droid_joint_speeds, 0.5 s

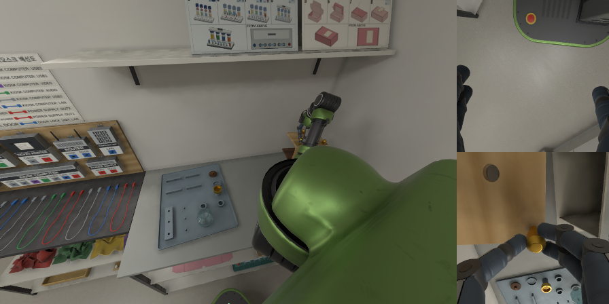R joints 77 50 88 23 -105 154, 258 -819 1137, -2 1 -100, -78 63 2, 12, tips 0 -15 145, 12 13 146, -12 16 146. L joints 0 -55 130 0 -108 0, 73 219 743, 13 0 -99, -99 0 -13, 126, tips 0 75 145, 12 -74 147, -12 -74 147. Torso joints 602. Base. Head -47 41. Camera 88 -65 1617, 52 -55 -65, -73 -68 0

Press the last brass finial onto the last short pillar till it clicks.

[0.01, 0.00, -0.06, 0.03, 0.02, 0.01, 1.00, 0.000, 0.000, 0.000, 0.000, 0.000, 0.000, 0.000, 0.000, 0.000, 0.00, 0.00, 0.00, 0.00, 0.00, 0.00, 0.00, 0.000, 0.000, 0.000, 0.000, 0.000, 0.000, 0.000, 0.000, 0.000, 0.000, 0.000, 0.000, 0.000, 0.00, 0.00]
